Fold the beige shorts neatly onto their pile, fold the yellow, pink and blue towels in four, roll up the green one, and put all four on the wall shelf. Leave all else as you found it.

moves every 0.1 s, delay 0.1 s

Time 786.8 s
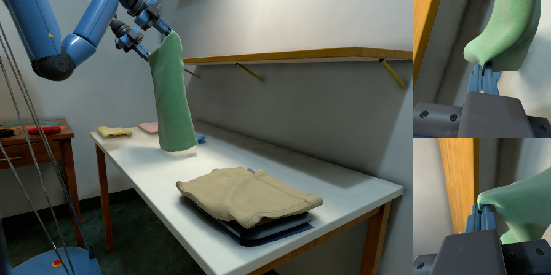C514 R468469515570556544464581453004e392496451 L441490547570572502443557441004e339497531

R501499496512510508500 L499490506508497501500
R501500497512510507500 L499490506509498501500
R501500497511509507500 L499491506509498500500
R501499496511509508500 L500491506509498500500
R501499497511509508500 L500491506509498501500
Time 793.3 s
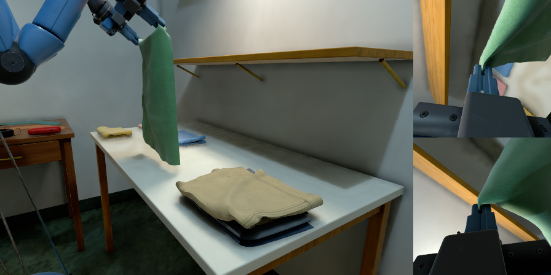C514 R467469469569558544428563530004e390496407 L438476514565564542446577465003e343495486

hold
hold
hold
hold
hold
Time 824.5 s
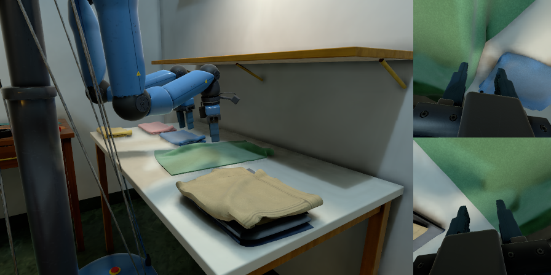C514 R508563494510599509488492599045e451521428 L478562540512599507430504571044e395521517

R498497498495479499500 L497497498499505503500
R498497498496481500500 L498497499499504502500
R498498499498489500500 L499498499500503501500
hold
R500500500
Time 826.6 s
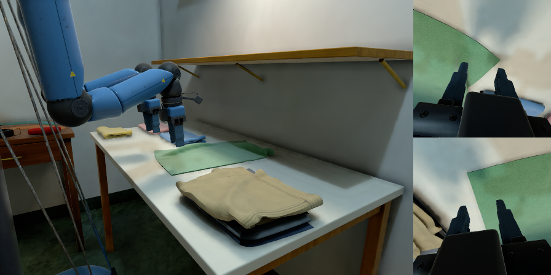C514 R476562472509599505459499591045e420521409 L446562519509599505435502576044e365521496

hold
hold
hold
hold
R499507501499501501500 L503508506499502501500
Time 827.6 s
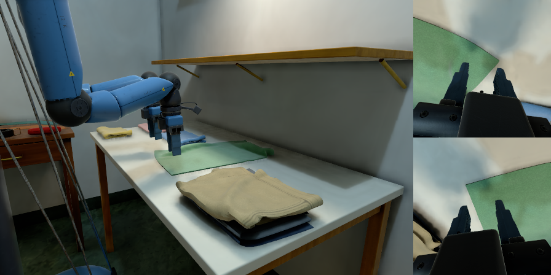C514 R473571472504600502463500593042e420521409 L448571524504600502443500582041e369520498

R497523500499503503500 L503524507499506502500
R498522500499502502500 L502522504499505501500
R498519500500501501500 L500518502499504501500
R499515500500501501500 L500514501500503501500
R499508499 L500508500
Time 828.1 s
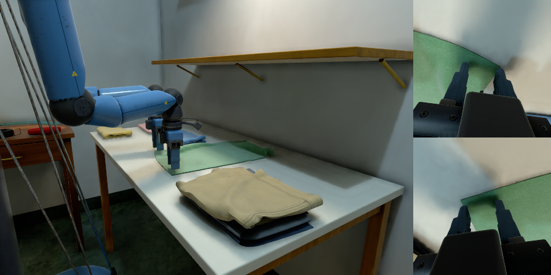C514 R471583472500600500466500594042e421520410 L449583526500600500452500587041e374519500

R500502500
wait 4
L500500500
hold
hold
hold
R499500499 L500500500
R499502499 L500502500
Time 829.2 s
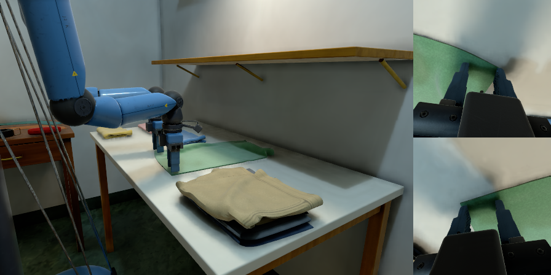C514 R471584472499600500467500594042e421520410 L449584526500600500452500588041e374519500

R500503500 L500503500
R500504500 L500503500
R500504500 L500502500
R500503500 L500503500
R500503500500500500497 L500503500500500500497
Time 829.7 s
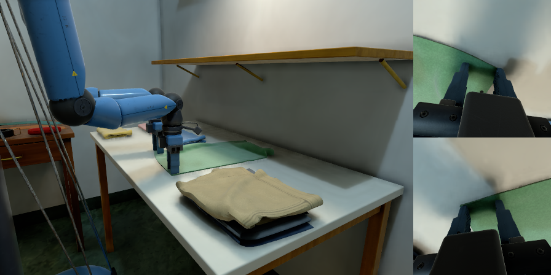C514 R471586472499600500467500594042e421520410 L449586526500600500452500588041e374519500

R500503500 L500503500500500500496
R500503500 L500503500500500500508
R500503500500500500496 L500503500
R500503500500500500494 L500503500500500500496
R500504501 L500503499
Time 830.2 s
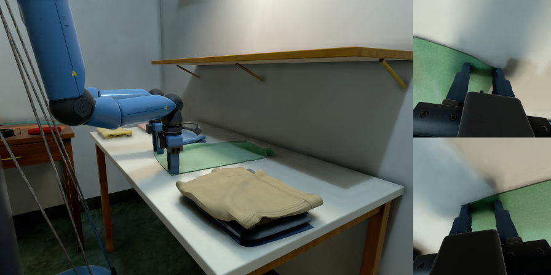C514 R471586472500600500467500594038e421520410 L449586526500600500452500588038e374519500

R499503502499500500494 L501503498500500500490
R499503503 L501503497
R499504502500500500494 L501503497500500501490
R499503502 L501504498500500501492
R499503502500500500494 L501503497500501500490
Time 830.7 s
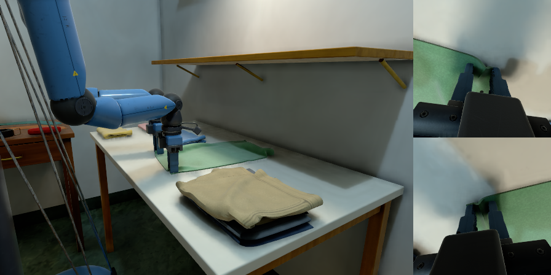C514 R471586473500600500467500594022e422520411 L450586525500600500452500588028e374519500

R499503503 L501503497500501500490
R499503503500500501494 L501504497500500501490
R499503503 L501503498500500501490
R499503502499500500497 L501504498
R499503503 L501504497
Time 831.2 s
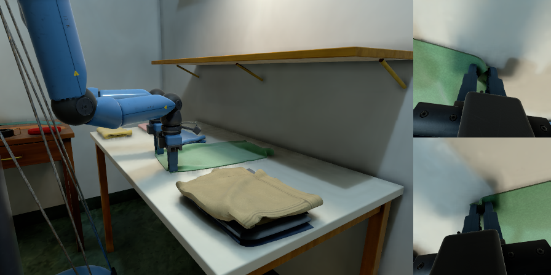C514 R470586475500600500467500594010e422520411 L450586524500600500453500588019e375519500

R499504503 L500504497500500500493
R499504503 L500504498500500500495
L500504499
hold
R499503501
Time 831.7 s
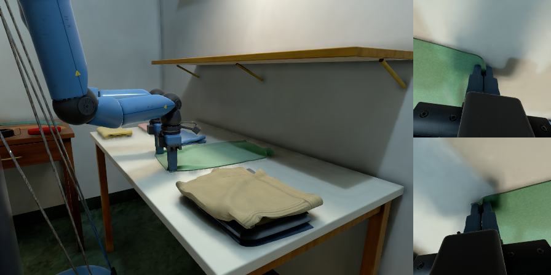C514 R470586476500600500467500594007e423520412 L451586523501600500453500588005e375519499

hold
L499503499
hold
R499504500
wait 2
R500499501502501502500 L499499499497499500500
R501493501504502503500 L499494499495498499500
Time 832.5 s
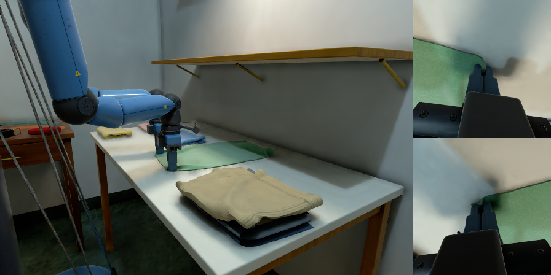C514 R470586476500600500467500594007e422520412 L451586523501600500453500588005e375519499

R502490501505502503500 L499490500494497499500
R502488501506502503500 L500487499495497498500
R502486501506502502500 L500486500495497498500
R503486500505502502500 L499487500494497498500
R503487501505503504500 L500487500493496498500
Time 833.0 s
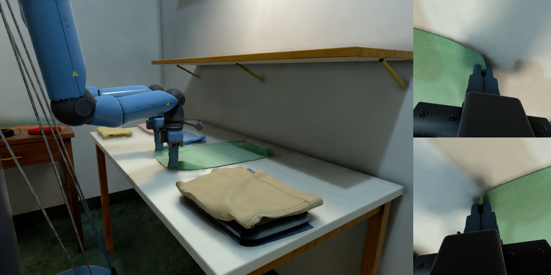C514 R471582476496600508470491595006e422521410 L451582523503600492449508586005e374519500

R504486502507504505500 L501486500492494498500
R505485503508505506500 L502485500490493498500
R505484502508505507500 L503484501489492497500
R505483502508505507500 L503483501489491497500
R506483503509506507500 L503483502489491497500
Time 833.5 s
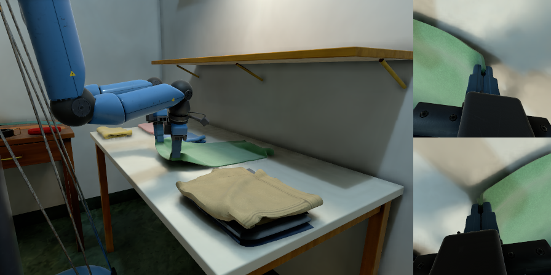C514 R473573477487596523480475595006e422520409 L451573523510596475440525576005e374519502

R507483504509506507500 L504482503489492497500
R507482504508506507495 L505482503489492498490
R508482504508506507500 L506482504489492498500
R508483504509505507500 L506483504489492497500
R508483504509505507500 L506483504489491497500
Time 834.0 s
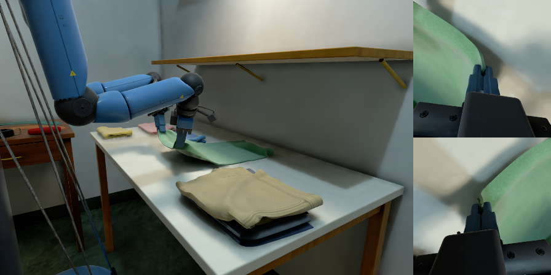C514 R477563479479589540495458591006e425520410 L454563525519589459431542559005e376518506

R508483504509506507500 L506483503489491497500
R508484504509506508500 L506484503489491497500
R508485504508506508500 L506486503489492498500
R507486504507506509500 L506487503488492500500
R506487504506507512500 L506487503487491501500
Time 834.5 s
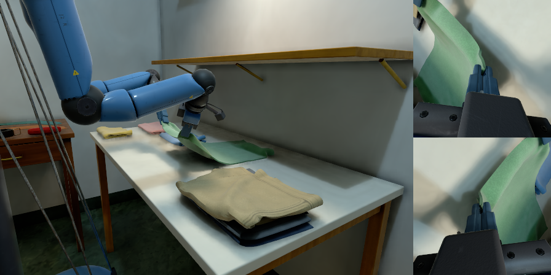C514 R482554481472578556511444582004e429520410 L457554526531578446425555537004e377518509

R507487504505507513500 L505486503486491502500
R508487504504506513500 L505486503486491503500
R507487504504506514500 L506487503486491503500
R507487504504507514500 L506487503486491502500
R508488504504507514500 L506488503486492502500
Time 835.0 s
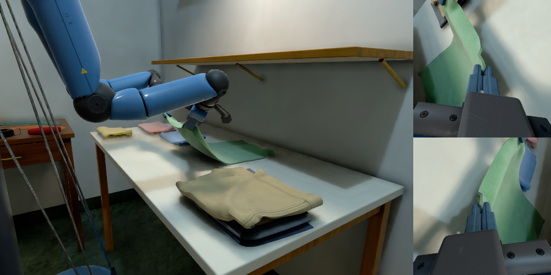C514 R485547484462564567534442574004e435518412 L460547528538564433419558509004e379516514

R508488504505507513500 L506488504486492503500
R507488504505507513500 L506488504486491503500
R508488504504507514500 L505489503486491503500
R507489504504507514500 L505490503486491503500
R506491503504507513500 L506490503486491503500
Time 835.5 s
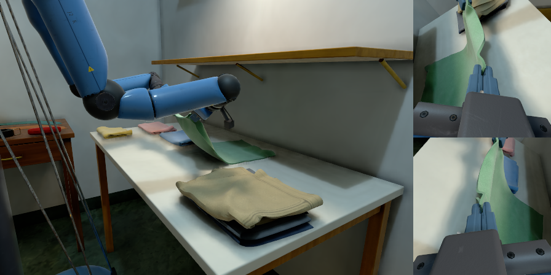C514 R490540486457548577557448564004e440517412 L464541530546547425417552481004e380515517

R506492503504507513500 L505491503486491503500
R506492503504507514500 L504492503486492503500
R505493503502506514500 L504494502487493505500
R504495502499505515500 L504495501487494507500
R504496501498504516500 L503495501487494509500
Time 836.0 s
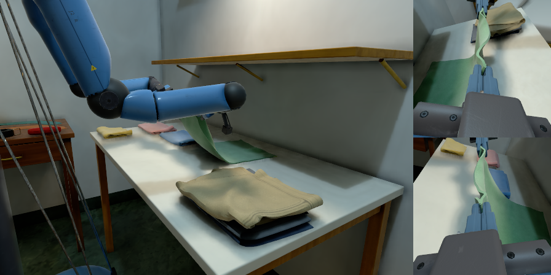C514 R493536488457531585576462552004e443516412 L466536532555531423418538457004e380515518

R503496501497504517500 L502496501487495511500
R503496501496504517500 L502496501486496511500
R503496501495503516500 L502496501486496511500
R503496501495503516500 L502496501487496511500
R503496501496503517500 L502496501487496511500
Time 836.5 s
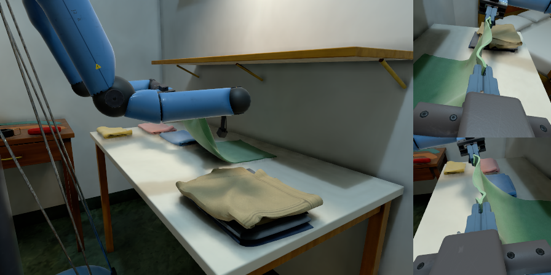C514 R495534488455523586587491548004e446515413 L468534532557522421418509443004e381514520

R503496501496503517500 L502496501487496511500
R502497501496504517500 L502497501487496511500
R502497501496504517500 L502497501487496511500
R501498501496503516500 L501498500487495511500
R501498501496503516500 L501498500486495511500
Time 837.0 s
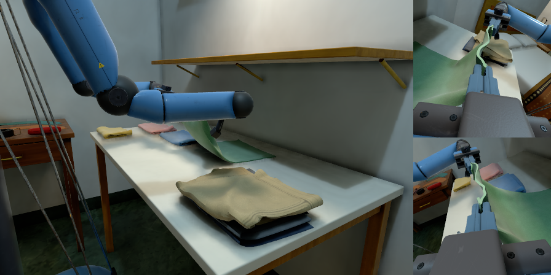C514 R497532489455515588588523542004e447515413 L469532533559515421424477439004e381514520

R501498500496503516500 L501498500487496510500
R501499500497502510500 L501499500492498506500
hold
hold
hold
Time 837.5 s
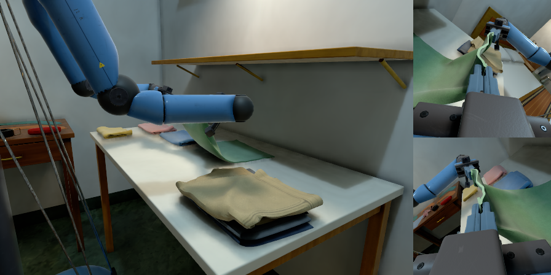C514 R497532489456510589583542537004e448514413 L470532533562510422432457441004e381514520

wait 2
R499500500497501507500 L500500500495499506500
R499500500493502514500 L500500500491498512500
R500499500492502516500 L500500499489498514500
R500499501492502516500 L500499499489498514500
R500500501492502516500 L500499500489498513500
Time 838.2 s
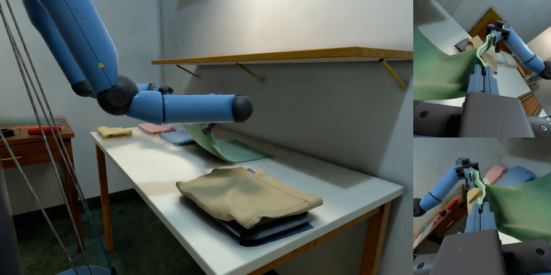C514 R497532489456510589576558531004e447515413 L470532533562510422440442445004e381514520

R500500500492502516500 L500500500489498513500
R500500500492502516500 L500500500489498514500
R500500500492501515500 L500500500489498514500
R500500500492501515500 L500499500489498513500
R500499501492502516500 L500499500489498513500
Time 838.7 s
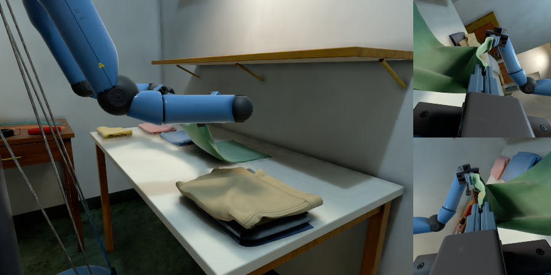C514 R497532490456510589556581518004e448515413 L470532533562511422460419457004e381514519

R499500501492502516500 L500500499489498514500
R499500500493502516500 L500500499489499514500
R500500500492502516500 L500500500489499514500
R500499500492502515500 L501500500489498513500
R500499501492502515500 L500500500489498513500
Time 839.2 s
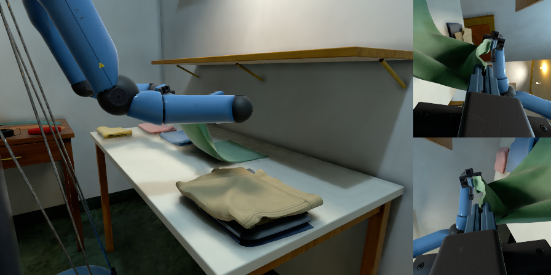C514 R497532490456510589529596504004e447515413 L470532532561511422485404475004e381514520

R500500501492502516500 L500500500489498514500
R500500500492501516500 L500499500489498514500
R500500500493501516500 L500499499489498513500
R500500500492502516500 L500500499489498514500
R500500500492502515500 L500500500489498514500
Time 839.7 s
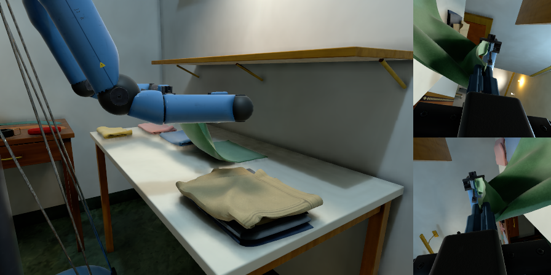C514 R497532490456510589500599489004e448514413 L470532532562510422510401495004e381514519

R499499500492502515500 L500500500489498513500
R499499501492502516500 L500500500489498513500
R500500501492502516500 L500499500489498514500
R500500500492502516500 L501499500489498514500
R500500500492502516500 L501500500489498513500
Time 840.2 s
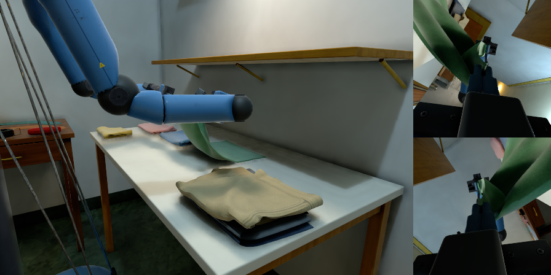C514 R497532491456510589470592475004e448514414 L471532532562511422535408516004e381514519

R500500500492502515500 L500500500489498513500
R500500501493502515500 L500500499489498514500
R500500501493502516500 L500500499489498514500
R500499500492502516500 L500500500489499514500
R500499500492501515500 L500499500490499513500
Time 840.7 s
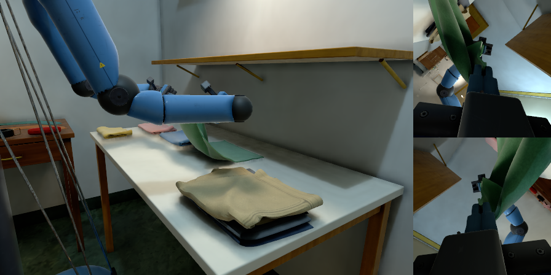C514 R497532491456510589447577465004e448514414 L471532532562511422554423533004e381514519

R500500500495501509500 L500499500494499508500
hold
hold
hold
hold
R499501500497500507500 L500501500495499506500
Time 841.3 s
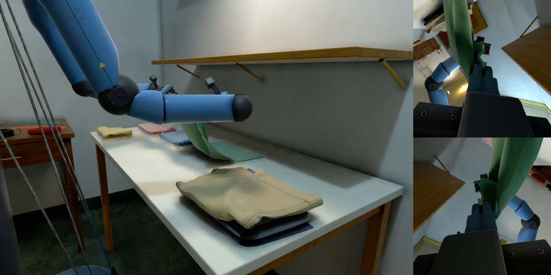C514 R497532491456511589434564460004e448514414 L471532532562511422564436542004e381514520

R499502500493501514500 L500502500490498511500
R500501500492502516500 L500502500489498513500
R500501500492502516500 L500501499489498514500
R500502500492502516500 L500501499489498514500
R500502500492502515500 L499502500489498514500
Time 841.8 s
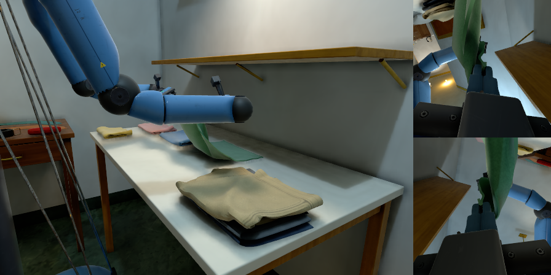C514 R497533491456510589420540456004e448514414 L471533532562511422574459553004e381514520

R500502500492502515500 L499502500489499514500
R499501500492502516500 L500501500489499513500
R500501500492502516500 L500501500489498513500
R500502500492502516500 L500502500489498513500
R500502500493502516500 L500502499489498514500
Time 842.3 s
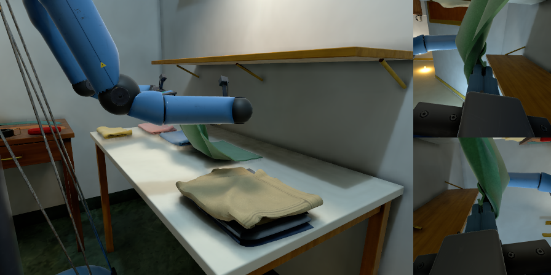C514 R497534491456511589411508455004e448514414 L471534532562511422579491561004e382514520

R499501500493502515500 L500501499489498514500
R500501500492501515500 L500501500489498514500
R500502500492501516500 L500502500489498513500
R500502500492502516500 L500502500489498513500
R500501500492502516500 L500501500489498514500
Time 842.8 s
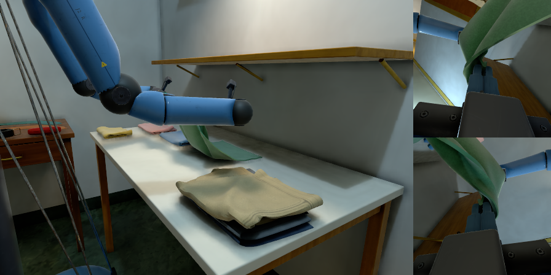C514 R497535491456510589412479458004e449514414 L471535532562511422575521562004e382514520

R500501500492502515500 L500501500489498514500
R499502500492502515500 L499501499489499513500
R499502500492502516500 L499502499489499513500
R500501500492502516500 L500502500489498514500
R500501500492502515500 L500502500489498514500
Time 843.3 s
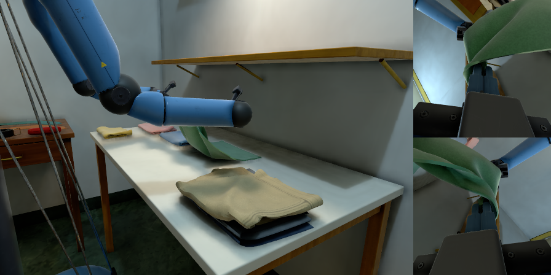C514 R497536491456510589423445468004e448514414 L471536532561510422563554556004e382514520

R500502500492502515500 L500501500489498513500
R500502500492501516500 L500501500489498513500
R500501499492501516500 L500501500489498514500
R499501500492502516500 L500502500489498514500
R499502500492502515500 L500502500489498514500
